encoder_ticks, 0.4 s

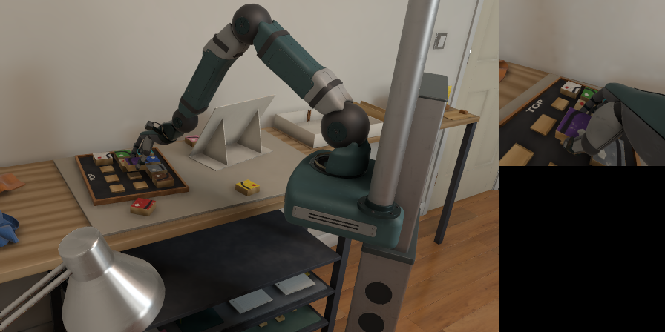R joints 10 48 104 -21 42, 695 -80 75, 36 34 -87, 73 -68 4, 33, tips 15 13 124, 15 78 125, 7 45 62. Torso joints 660. Base. Camera -82 1109 708, 29 -86 -41, -93 -35 8
2164,2599,3233,1813,2528,33,15,13,124,15,78,125,7,45,62,660,0,0,2048

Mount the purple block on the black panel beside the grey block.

2166,2631,3223,1784,2535,18,15,25,123,16,68,124,7,45,62,660,0,0,2048
